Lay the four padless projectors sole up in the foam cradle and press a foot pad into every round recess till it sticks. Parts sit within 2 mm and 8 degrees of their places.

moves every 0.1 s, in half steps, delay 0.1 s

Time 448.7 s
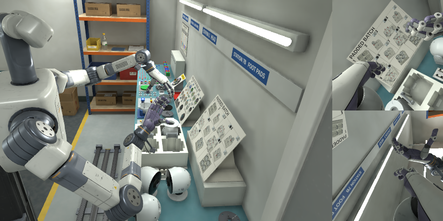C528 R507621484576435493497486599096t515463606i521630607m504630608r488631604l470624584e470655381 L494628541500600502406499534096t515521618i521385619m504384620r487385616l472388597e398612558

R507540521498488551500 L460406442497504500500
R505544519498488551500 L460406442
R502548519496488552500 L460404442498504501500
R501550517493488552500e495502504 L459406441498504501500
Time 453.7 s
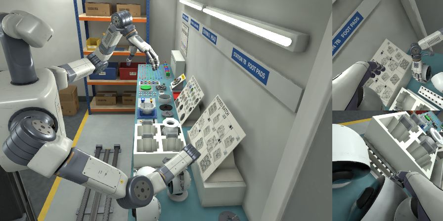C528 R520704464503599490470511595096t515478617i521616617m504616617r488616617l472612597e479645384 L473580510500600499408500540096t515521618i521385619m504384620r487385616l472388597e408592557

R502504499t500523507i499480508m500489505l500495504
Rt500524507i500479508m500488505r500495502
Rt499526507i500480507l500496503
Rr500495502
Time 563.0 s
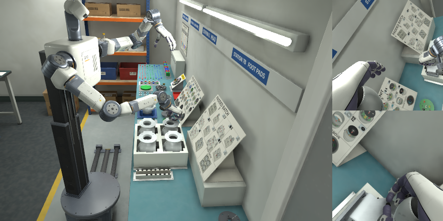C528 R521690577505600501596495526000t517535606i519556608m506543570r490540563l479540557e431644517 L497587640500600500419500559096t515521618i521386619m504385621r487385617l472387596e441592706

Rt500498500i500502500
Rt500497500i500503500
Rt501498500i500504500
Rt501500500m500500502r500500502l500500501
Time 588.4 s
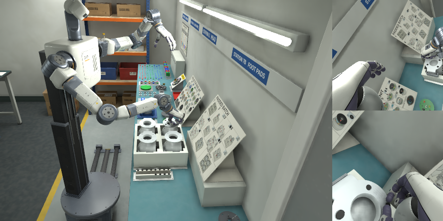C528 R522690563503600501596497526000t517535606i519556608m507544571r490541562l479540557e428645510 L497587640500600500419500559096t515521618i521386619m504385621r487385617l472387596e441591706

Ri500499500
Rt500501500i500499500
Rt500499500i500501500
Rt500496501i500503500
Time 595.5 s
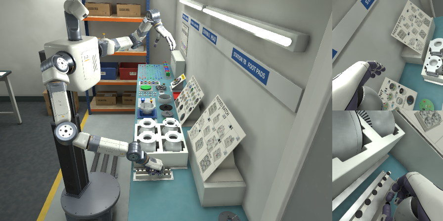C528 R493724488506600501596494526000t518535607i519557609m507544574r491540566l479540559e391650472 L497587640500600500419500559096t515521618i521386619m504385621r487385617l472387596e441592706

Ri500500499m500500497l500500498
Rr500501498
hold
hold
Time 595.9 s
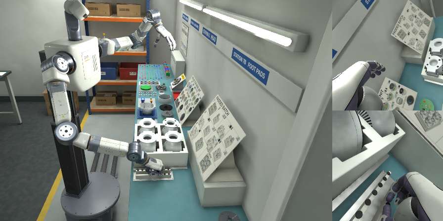C528 R493724488506600501596494526000t517535605i518557608m507544571r491541564l478540558e391651472 L497587640500600500419500559096t515521618i521386619m504385621r487385617l472387596e441592706

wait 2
R500502500
hold
R500500500
hold
R500498500
hold
R500496500t500501500i500498499m500500499r499500499l501500499
R500494500
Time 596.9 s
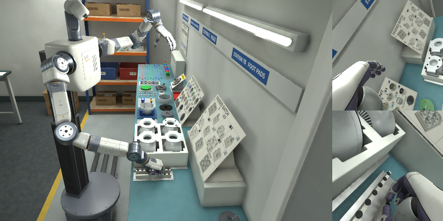C528 R493724488506600501596494526000t518535606i518557608m507544571r491541563l478540557e391650472 L497587640500600500419500559096t515521618i521386619m504385621r487385617l472387596e441592706

R500492500
R500492500
R500480500
R500460500
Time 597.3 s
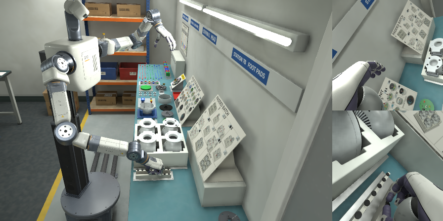C528 R493723488506600501596494526001t518534606i519556608m507544570r490541563l479540556e390650472 L497587640500600500419500559096t515521618i521386619m504385621r487385617l472387596e441592706

R502432499e491474471
R502408499
R500390500
R501382502
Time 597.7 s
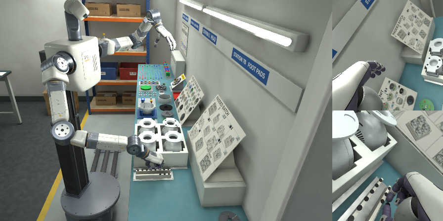C528 R493711488506600501596494526001t518534606i519556608m507544570r490541563l479540556e389646467 L497587640500600500419500559096t515521618i521386619m504385621r487385617l472387596e441592706

R506386513
R514392533
R525416559501500502500
R536448584
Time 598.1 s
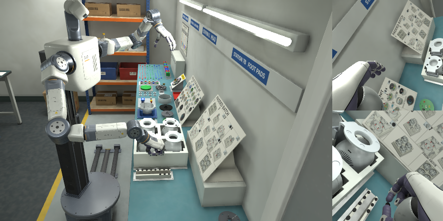C528 R494690490506600501596494526001t518534606i519556608m507544570r490541563l479540556e389640462 L497587640500600500419500559096t515521618i521386619m504385621r487385617l472387596e441592706

R544476604
R547492611500500503500
R548500608
R544504607
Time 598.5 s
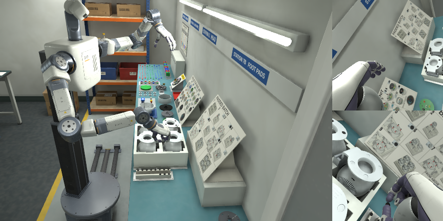C528 R502683508505600501596494526001t518534606i519556608m507544570r490541563l479540556e400643469 L497587640500600500419500559096t515521618i521386619m504385621r487385617l472387596e441592706

R533514584
R521526550
R508532519
hold
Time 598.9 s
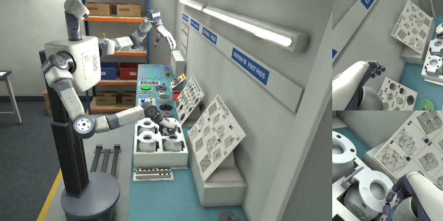C528 R509685524505600501596495526001t518534606i519556608m507544570r490541563l479540556e410646480 L497587640500600500419500559096t515521618i521386619m504385621r487385617l472387596e441592706

hold
R500500500
hold
hold
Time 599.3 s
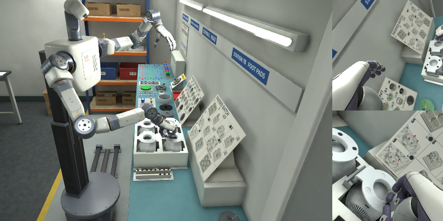C528 R509688525505600501596495526001t518534606i519556608m507544570r490541563l479540556e409647481 L497587640500600500419500559096t515521618i521386619m504385621r487385617l472387596e441592706

hold
R499506498
R499510498501498502500
R500512500
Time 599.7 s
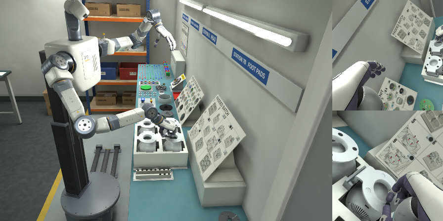C528 R509688525505600501596495526001t518534606i519556608m507544570r490541563l479540556e409647481 L497587640500600500419500559096t515521618i521386619m504385621r487385617l472387596e441592706

R501510502
hold
hold
hold
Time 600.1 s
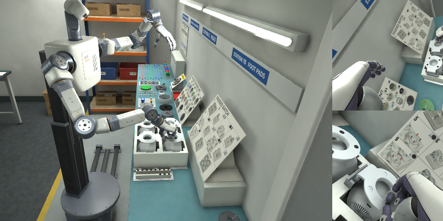C528 R509690525504600502596496527001t518534606i519556608m507544570r490541563l479540556e409647482 L497587640500600500419500559096t515521618i521386619m504385621r487385617l472387596e441592706

Ri500499500
Rt500501500
Rt500499500i500501500
Rt500497501i500503500
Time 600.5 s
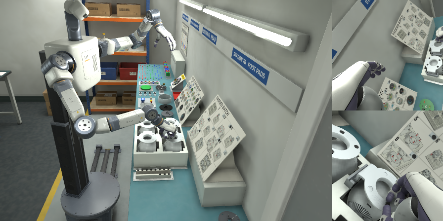C528 R509690525504600502596495527000t518534606i519556608m507544570r490541563l479540556e409647482 L497587640500600500419500559096t515521618i521386619m504385621r487385617l472387596e441592706

Rt500497500
Rt500499500i499503500m500500502r500500501l500500501
Rt500501500m500500503r500500502l500500502
Ri500502500
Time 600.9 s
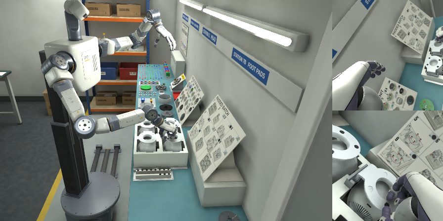C528 R509690525504600502596495527004t518532606i518560608m507543571r490541563l479540557e409647482 L497587640500600500419500559096t515521618i521386619m504385621r487385617l472387596e441592706

Ri500501500m499500502r500500502l500500502
R500496500
R499492498498500501500
R492486496498502507500m500500501
R485482494496502511500
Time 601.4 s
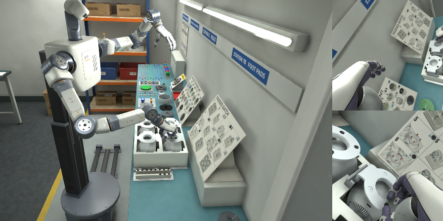C528 R509689525504600502596496527004t518533607i518561608m506543573r490541565l478540559e409647482 L497587640500600500419500559096t515521618i521386619m504385621r487385617l472387596e441592706

R482484494496502514500
R485488494495500512500
R491494495496500508500
hold
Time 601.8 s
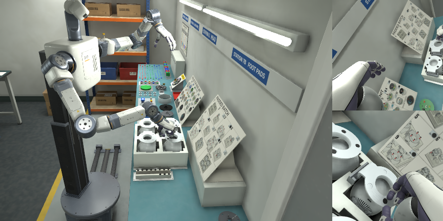C528 R505686524496600499597504526004t518533607i518561608m506543574r490541565l478540559e411645480 L497587640500600500419500559096t515521618i521386619m504385621r487385617l472387596e441592706

hold
hold
R500514500r500499501
R500526503
R500530503501500502500
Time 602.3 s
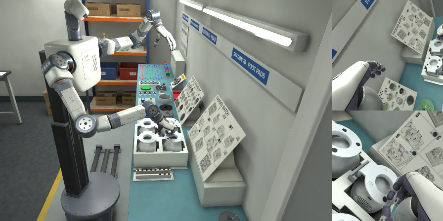C528 R505686523495600498596505526004t518533607i518561608m506543574r490541566l478540559e411645480 L497587640500600500419500559096t515521618i521386619m504385621r487385617l472387596e441592706

R500520500
R500510500
hold
hold
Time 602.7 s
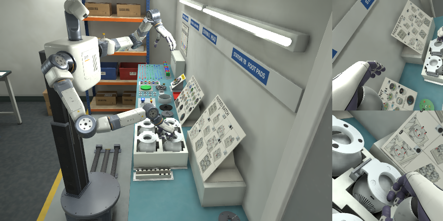C528 R505690524495600499596506526003t518533607i518560607m506543574r490540566l478540559e410646481 L497587640500600500419500559096t515521618i521386619m504385621r487385617l472387596e441592706

hold
R500480497500500500500i499502501e504488489
R498458488
R492454452501500494500
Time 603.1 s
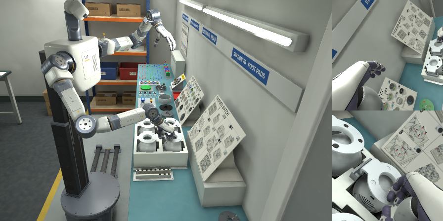C528 R505690524494600499596506526004t518533607i518561607m506543574r490540566l478540559e411646481 L497587640500600500419500559096t515521618i521386619m504385621r487385617l472387596e441592706

R484472415502500493500
R479490386502500490500i500499500
R479498377504500489500
R480516382504500489500
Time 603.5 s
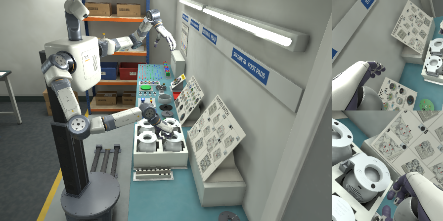C528 R503683510499600499597501526004t518533607i518562608m506543574r490540566l478540559e404642472 L497587640500600499419500559096t515521618i521386619m504385621r487385617l472387596e441592706

R483538395502498490500
R487572428
R493598457502500496500
R496616483
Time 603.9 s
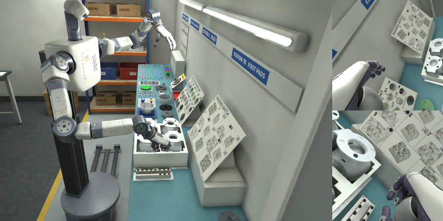C528 R500690490505600501596495527004t518533607i518561608m506543574r490540566l478540559e394641465 L497587640500600500419500559096t515521618i521386619m504385621r487385617l472387596e441592706

R498618494
R498602501
R498582501
R500546500
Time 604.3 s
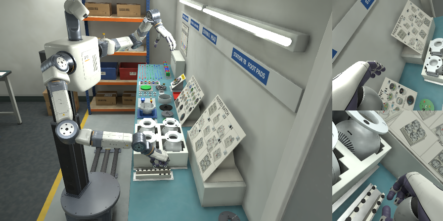C528 R499711488506600502596494526004t518533607i518561608m506543574r490540566l478540559e394647471 L497587640500600500419500559096t515521618i521386619m504385621r487385617l472387596e441592706

hold
hold
R500500500
hold
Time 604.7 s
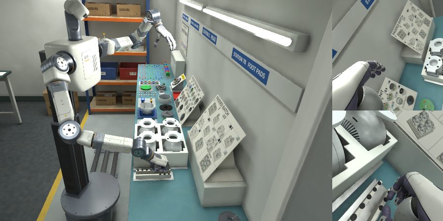C528 R499717488506600502596494526004t518533607i518561608m506543574r490540566l478540559e395649473 L497587640500600500419500559096t515521618i521386619m504385621r487385617l472387596e441592706

R500510500
R500526500
R498538501498500501500
R500538500
R500526500
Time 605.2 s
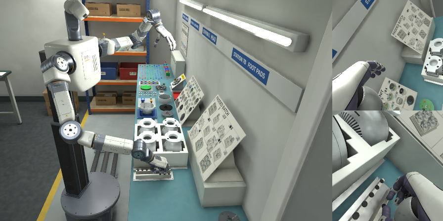C528 R499721488506600502596494526004t518533607i518561608m506543574r490540566l478540559e396650475 L497587640500600500419500559096t515521618i521386619m504385621r487385617l472387596e441592706

hold
hold
Rt500499501
hold
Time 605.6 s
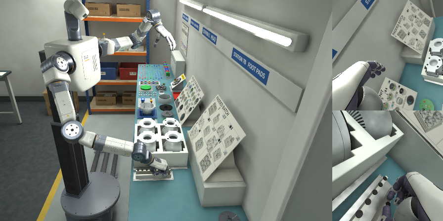C528 R499724488506600501596494526003t517534606i518561608m506543574r490540566l478540559e397651476 L497587640500600500419500559096t515521618i521386619m504385621r487385617l472387596e441592706

Rt500503501i500495500
Rt500504501
Ri501495500
Rt501498501i501495500
Rt501499499i501498498m500500499r500500499
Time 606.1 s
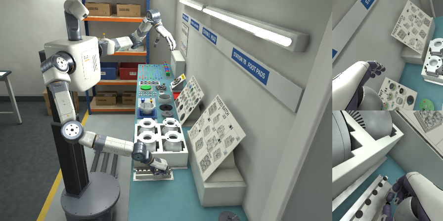C528 R499724488506600501596494526000t517536606i518558609m506543574r490540566l478540559e397651476 L497587640500600500419500559096t515521618i521386619m504385621r487385617l472387596e441592706

Rm500500498r500501498l501500499
Ri500500499m500500497r500500497l501500498
Rr500500497
hold
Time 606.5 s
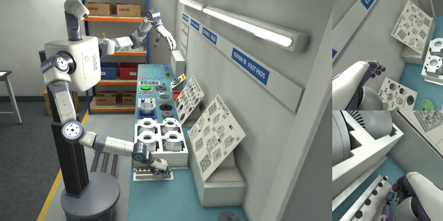C528 R499724488506600501596494526000t518535605i519557607m506543572r490540564l479540558e397651476 L497587640500600500419500559096t515521618i521386619m504385621r487385617l472387596e441592706

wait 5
R500502500
R500500500
hold
hold
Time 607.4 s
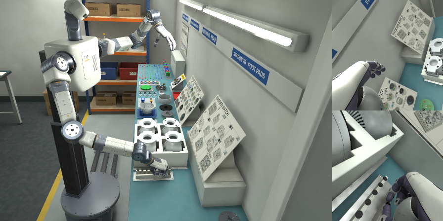C528 R499724488505600501596494526000t518535605i519557608m506543571r490540563l479540557e397651476 L497587640500600500419500559096t515521618i521386619m504385621r487385617l472387596e441592706

R499498498i500499500m500500499r500501499l500500499
R499496498
R500494500t500501500
R501492502i500498499
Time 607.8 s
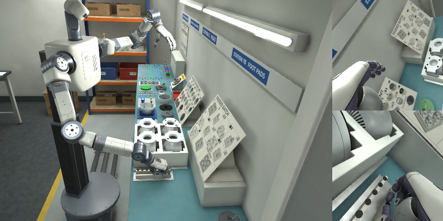C528 R499724488505600501596495526000t518535605i519557608m506543570r490541562l479540556e396651476 L497587640500600500419500559096t515521618i521386619m504385621r487385617l472387596e441592706

R500488500
R500472500
R500452500
R500424500e489474468
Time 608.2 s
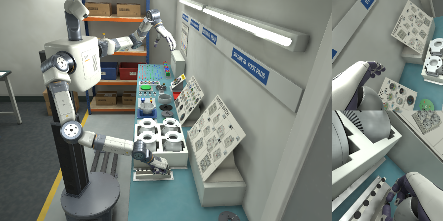C528 R499721488505600501596494526000t518534606i519556608m506543570r490541562l479540556e396650475 L497587640500600500419500559096t515521618i521386619m504385621r487385617l472387596e441592706

R500404500
R500390500
R503388503
R509390514
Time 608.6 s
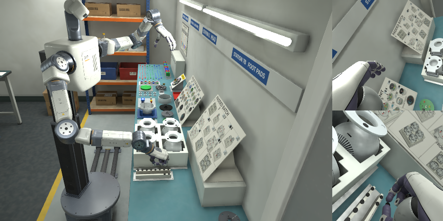C528 R499704488506600501596494526000t518534606i519556608m506543570r490541562l479540556e393645468 L497587640500600500419500559096t515521618i521386619m504385621r487385617l472387596e441591706

R517398530
R530422558
R542452582
R550480599
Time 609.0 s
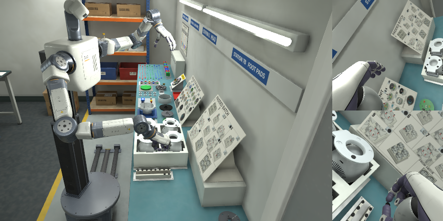C528 R502685493506600501596494526000t518534606i519556608m506543570r490541562l479540556e397640466 L497587640500600500419500559096t515521618i521386619m504385621r487385617l472387596e441591706

R554492601
R553500602
R551500603
R550500601500500500500
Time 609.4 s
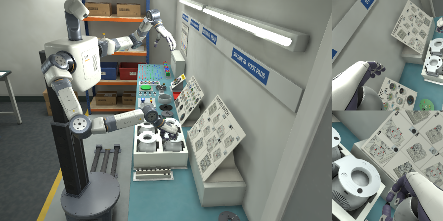C528 R512683512505600501596495526000t518534606i519556608m506543570r490541562l479540556e409643476 L497587640500600500419500559096t515521618i521386619m504385621r487385617l472387596e441591706

R551500600
R546508591498500501500
R538516575e545492558
R522528546
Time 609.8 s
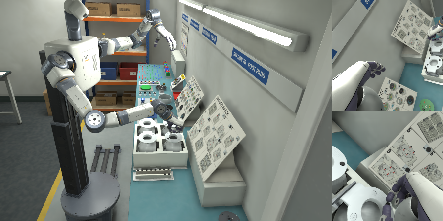C528 R521683531505600501596495526000t518534606i519556608m506543570r490541562l479540556e421643490 L497587640500600500419500559096t515521618i521386619m504385621r487385617l472387596e441591706

R511532520
R500526503
R499512498
hold
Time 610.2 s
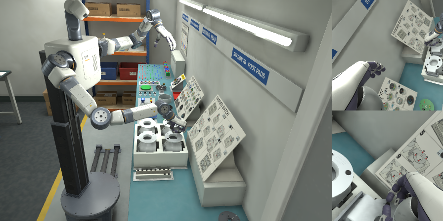C528 R524688537504600501596496526000t518534606i519556608m506543570r490541562l479540556e424643496 L497587640500600500419500559096t515521618i521386619m504385621r487385617l472387596e441591706

hold
R501506502
R501510502502500499500
R501510502
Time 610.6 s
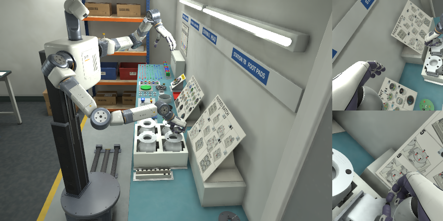C528 R524689537504600501596496526000t518534606i519556608m506543570r490541562l479540556e424643496 L497587640500600500419500559096t515521618i521386619m504385621r487385617l472387596e441591706

hold
hold
hold
Ri500499500
Rt500499500i500499500
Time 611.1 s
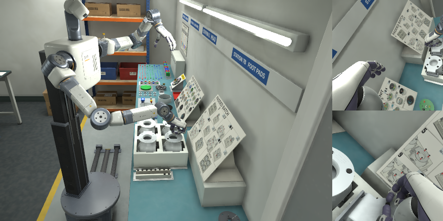C528 R524690537505600501596495526000t518534606i519556608m506543570r490541562l479540556e424644496 L497587640500600500419500559096t515521618i521386619m504385621r487385617l472387596e441591706

Rt500498500i500502500
Rt500497500i500503500
Rt500499500i500504500m500500501r500500501l500500501
Rm500500502r500500502l500500502
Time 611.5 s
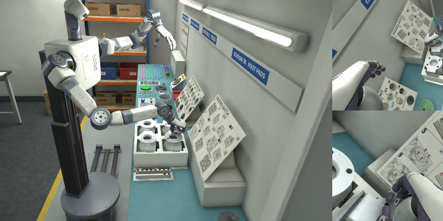C528 R524690537505600501596495526003t518533606i519558608m506543570r490541562l479540556e424644496 L497587640500600500419500559096t515521618i521386619m504385621r487385617l472387596e441591706

hold
Ri499501500m500500502r500500502l500500502
R500498500m500500502r500500502
R500494500
R496488498498500504500
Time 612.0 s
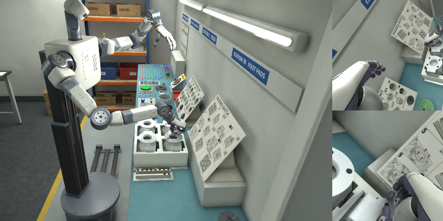C528 R524690537505600501596495526004t518533606i518561608m506543573r490541565l478540559e424644496 L497587640500600500419500559096t515521618i521386619m504385621r487385617l472387596e441591706

R488484495498500510500
R484482493496500514500
R484486493497500515500
R488490495497500513500
